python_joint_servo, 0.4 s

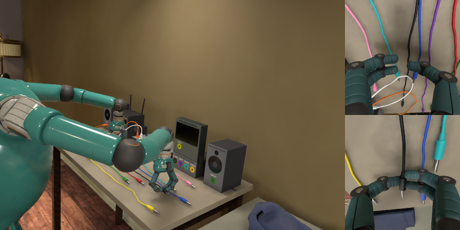R joints 56 65 -50 92 73 -93 42, 474 -365 20, -2 -12 -99, 99 -12 0, 6, tips 0 -11 128, 12 11 130, -12 12 130. L joints 84 40 -75 71 81 -89 41, 552 175 42, 0 14 -99, -99 11 2, 15, tips 0 16 130, 12 -15 131, -12 -15 131. Torso joints 485. Base. Camera -163 -1082 554, 66 72 -22, 75 -65 9
right.servo_j([0.985, 1.131, -0.866, 1.601, 1.270, -1.623, 0.740])
right.gripper.move(0.006)
right.move_thumb(0.000, -0.011, 0.128)
right.move_index(0.012, 0.011, 0.130)
right.move_middle(-0.012, 0.012, 0.130)
left.servo_j([1.467, 0.698, -1.303, 1.233, 1.417, -1.553, 0.721])
left.gripper.move(0.015)
left.move_thumb(0.000, 0.016, 0.130)
left.move_index(0.012, -0.015, 0.131)
left.move_middle(-0.012, -0.015, 0.131)
torso.move(0.485)
base.move(0.000, 0.000, 0.000)

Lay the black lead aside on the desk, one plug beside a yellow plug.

right.servo_j([0.955, 1.248, -0.815, 1.537, 1.323, -1.609, 0.580])
right.gripper.move(0.000)
right.move_thumb(0.000, 0.004, 0.118)
right.move_index(0.012, -0.002, 0.122)
right.move_middle(-0.012, -0.003, 0.122)
left.move_index(0.012, -0.016, 0.131)
left.move_middle(-0.012, -0.016, 0.130)
